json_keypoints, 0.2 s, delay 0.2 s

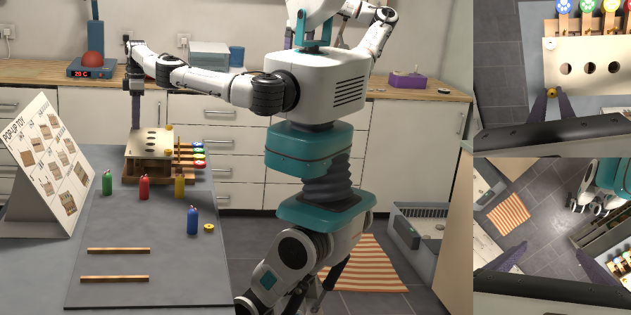R 346 -371 312, 0 0 -100, 0 100 0, 128. L 635 168 111, 0 0 -100, -78 62 0, 25. Base. Camera -763 1410 693, 57 -75 -35, -78 -63 7
{"right": {"points": [346.1, -371.2, 431.9, 346.0, -445.2, 311.9, 345.9, -297.2, 311.9]}, "left": {"points": [635.0, 167.2, 230.8, 617.9, 181.6, 110.8, 652.8, 153.8, 110.8]}, "base": [0.0, 0.0, 0.000]}

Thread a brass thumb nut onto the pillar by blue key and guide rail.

{"right": {"points": [345.8, -371.8, 431.9, 345.7, -445.7, 311.9, 345.6, -297.7, 311.9]}, "left": {"points": [633.8, 167.3, 230.8, 633.2, 177.7, 110.8, 633.2, 156.8, 110.8]}, "base": [-0.1, 0.0, 0.000]}
